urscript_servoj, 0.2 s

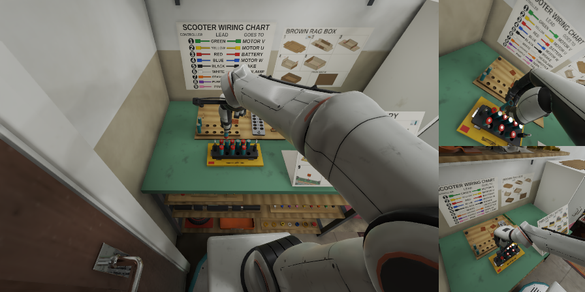R joints -13 -14 123 -28 42 16, 543 95 159, 1 0 -100, 100 -6 1, 7, tips 21 54 176, 34 83 178, 9 81 177, -15 61 79, -31 59 72. Torso joints 371. Base. Camera 19 153 635, 66 -4 -75, -5 -100 0
servoj([-0.2297, -0.2413, 2.1415, -0.4842, 0.7255, 0.2848])
rq_move(242)
set_thumb([0.021, 0.054, 0.176])
set_index([0.034, 0.083, 0.178])
set_middle([0.009, 0.081, 0.177])
set_ring([-0.015, 0.061, 0.079])
set_little([-0.031, 0.059, 0.072])
set_torso([0.371])
set_base([0.000, 0.000, 0.0000])

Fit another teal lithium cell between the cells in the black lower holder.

servoj([-0.2450, -0.3322, 2.2203, -0.4916, 0.7654, 0.2772])
rq_move(255)
set_thumb([0.022, 0.064, 0.173])
set_index([0.032, 0.075, 0.175])
set_middle([0.009, 0.077, 0.175])
set_little([-0.030, 0.059, 0.072])
